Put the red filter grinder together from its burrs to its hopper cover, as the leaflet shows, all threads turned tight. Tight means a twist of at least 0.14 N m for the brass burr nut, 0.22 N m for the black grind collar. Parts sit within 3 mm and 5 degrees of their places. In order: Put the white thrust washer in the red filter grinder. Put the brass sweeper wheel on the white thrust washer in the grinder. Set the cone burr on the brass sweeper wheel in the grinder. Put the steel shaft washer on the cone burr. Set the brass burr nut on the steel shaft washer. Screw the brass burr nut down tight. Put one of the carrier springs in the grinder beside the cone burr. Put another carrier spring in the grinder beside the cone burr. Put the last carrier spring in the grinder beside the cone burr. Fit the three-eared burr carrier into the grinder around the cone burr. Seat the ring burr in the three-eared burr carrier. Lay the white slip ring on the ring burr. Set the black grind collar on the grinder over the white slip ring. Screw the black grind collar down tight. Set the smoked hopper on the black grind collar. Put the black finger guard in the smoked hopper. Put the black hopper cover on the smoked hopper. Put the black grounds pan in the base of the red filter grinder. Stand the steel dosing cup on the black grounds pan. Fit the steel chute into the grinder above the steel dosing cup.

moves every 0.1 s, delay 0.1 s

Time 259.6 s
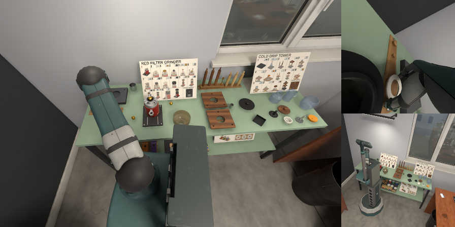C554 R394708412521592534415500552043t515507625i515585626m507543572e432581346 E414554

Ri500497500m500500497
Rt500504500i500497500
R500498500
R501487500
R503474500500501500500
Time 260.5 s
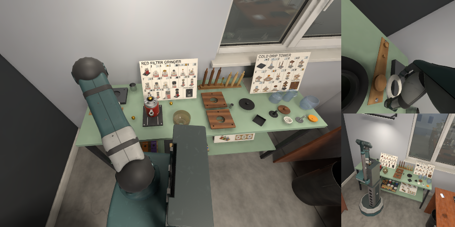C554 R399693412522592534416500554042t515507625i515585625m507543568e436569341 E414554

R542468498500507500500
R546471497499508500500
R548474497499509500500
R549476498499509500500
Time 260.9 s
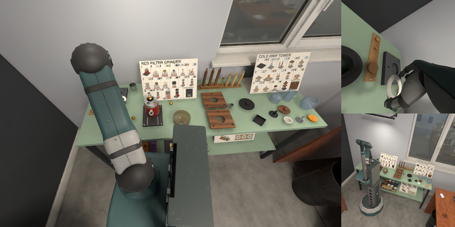C554 R413680411524592532421499561042t515507625i515585625m507543568e447555335 E414554

R550478498499509499500
R551480497500510499500
R553482497500510500500
R553484497500511500500
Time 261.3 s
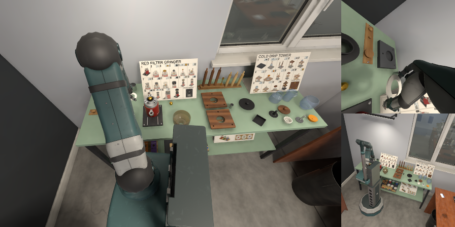C554 R434670409528592528430500571042t515507625i515585625m507543568e457546329 E414554

R552488498499511500500
R550494498499510499500
R539504498500508499500
R525512499500505500500
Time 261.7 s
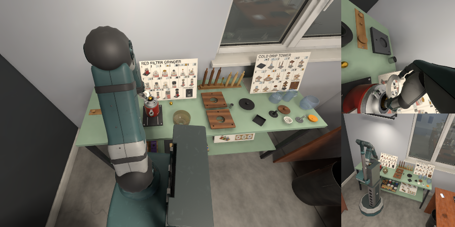C554 R458664407532592522444500583042t515507625i515585625m507543568e466541324 E414554

R513510500
hold
R502500500500500500500
hold
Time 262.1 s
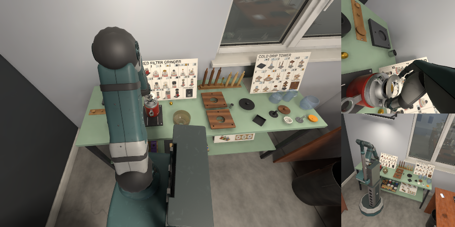C554 R464667407533592520448500585042t515507625i515585625m507543568e468543326 E414554

hold
hold
R500504499
R499508499
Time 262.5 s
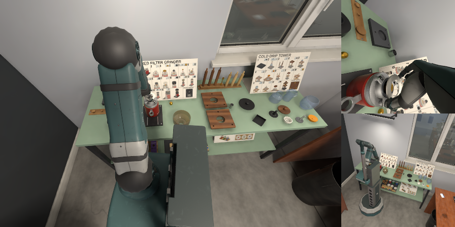C554 R464667407533592520448500585042t515507625i515585625m507543568e468543326 E414554

R499511500
R500512500t499502500
R500508500t500501500i500499500
Rt500499500i500501500
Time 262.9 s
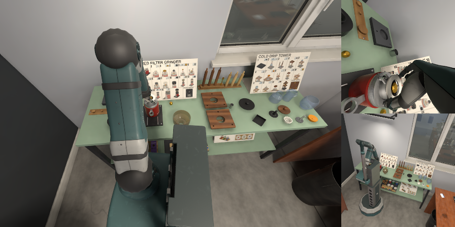C554 R464672407533592520448500585042t515507625i515585625m507543568e468545329 E414554

Rt500497500i500504500
Rt500495500i500505500
Rt500496500
Rt500498500i500503500m500500503
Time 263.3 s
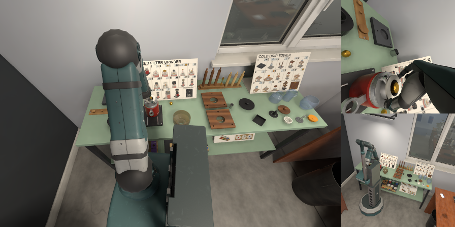C554 R464672407533592520448500585046t515505625i515588625m507543568e468546330 E414554

Ri500502500m500500504
Rm500500504
Rm500500503
hold
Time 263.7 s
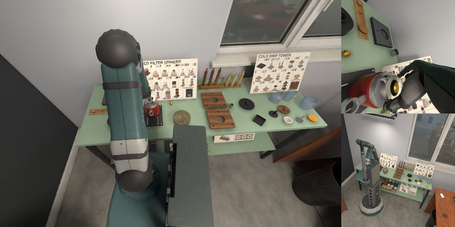C554 R464672407533592520448500585049t515503625i515591625m507543572e468546330 E414554

hold
R500488500
R498477499
R488477495499500502500m500500501
R477483491498500504500
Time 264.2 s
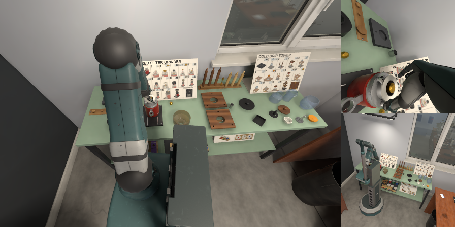C554 R464667407533592521448500585050t515503625i515591625m507543574e468543326 E414554

R466494487498500506500
R459503484497500508500t500499500i500499500
R455509483496500508500t500503500i500496500m500500498
R454513483496499508500t500499500i500499500m499500500
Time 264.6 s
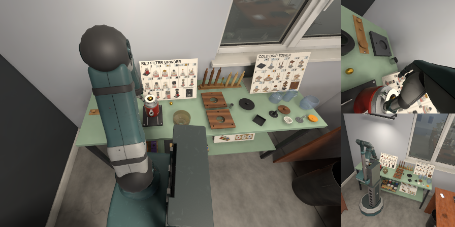C554 R450664401525595518448498585050t515503625i515591625m507543574e464540322 E414554

R455516483496499507500t500503500i500496500m500500499
R455517483496500507500t500499500i500502500m500500501
R455517484496500507500
R455519483495500507500t500499500
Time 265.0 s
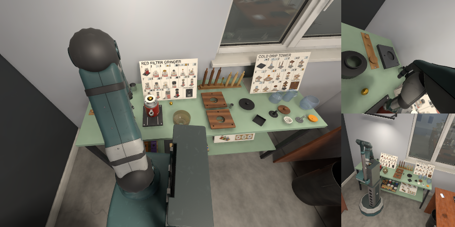C554 R431670394514598512447498585047t515504625i515588625m506543574e456543324 E414554

R456521483495500506500
R457523484495500506500
R461526485496500505500
R466527487497500505500
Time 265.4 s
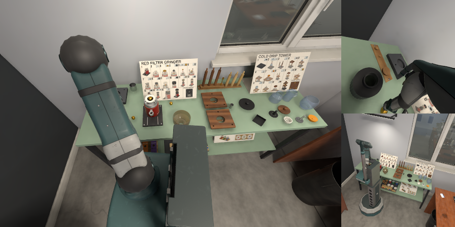C554 R413680387505600504447499585049t515503625i515590625m506543574e447548328 E414554

R476526491498500503500
R486522494498500502500
R494513497
hold
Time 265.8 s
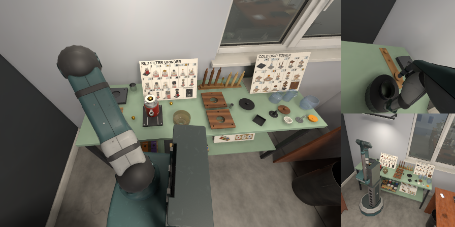C554 R403691383500600500447500585049t515503625i515591625m506543574e438557332 E414554

R499499499
hold
hold
R500500500
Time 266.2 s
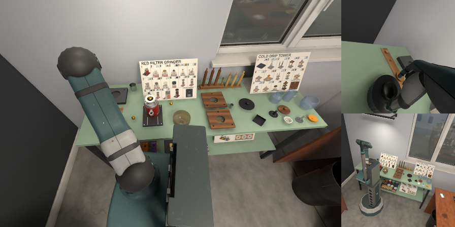C554 R402692383500600500447500585049t515503625i515591625m506543574e438557333 E414554

R500504500i500498500
R501511501t501509500i501489500m500500498
R501515502t500501500i500497500m500501500
R501516501t501512500i501488500m500500498
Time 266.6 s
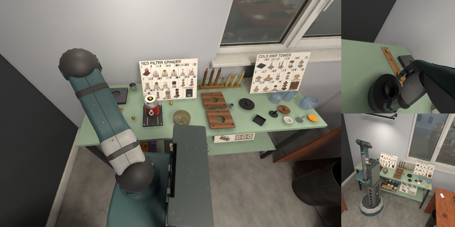C554 R402695383500600500447500585042t515507625i515585626m506543573e437559334 E414554

R500511501t500499500i500504500m500500501
R500505500
hold
hold
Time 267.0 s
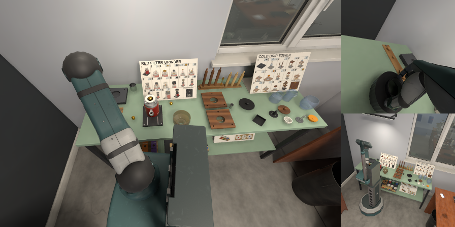C554 R402699383500600500447500585042t515508625i516586626m506543574e436563336 E414554

Rt500502500i500496500
hold
hold
Rt500502500i500496500
Rt500502500i500495500
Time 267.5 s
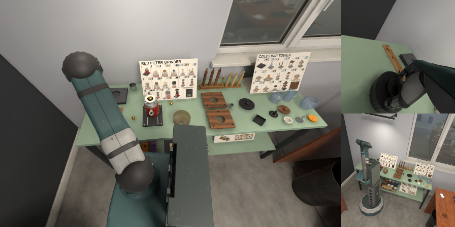C554 R402699383500600500447500585039t515509625i516583626m506543574e436563336 E414554

hold
Rt500503500i500499500
Ri500501500
Rt500503500
Rt500503500
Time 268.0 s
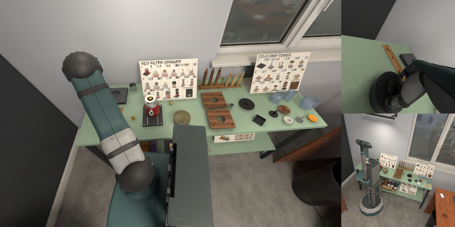C554 R402699383500600500447500585034t515513625i515580626m506543574e436563336 E414554

Rt500504500
Rt500500499i500499500
Rt500509499i500489499m500500499
Rt501519497i501479497m500500497
Rt502526494i503474494
Ri503476494m500500497
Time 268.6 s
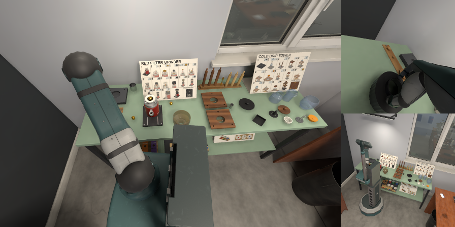C554 R402699383500600500447500585031t515515624i515578626m506544573e436563336 E414554

Rt502528493i503473493m500500497
Rt502528494m500500497
Rm500500497
Rm500500497
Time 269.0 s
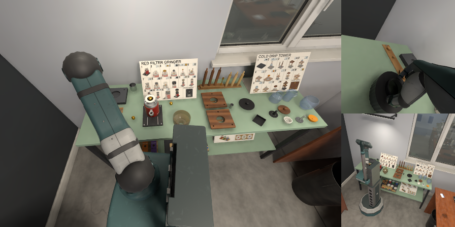C554 R402699383500600500447500585030t515516624i515577625m506544569e436563336 E414554

hold
R500493500m500500497
R501481500
R503468501500501500500
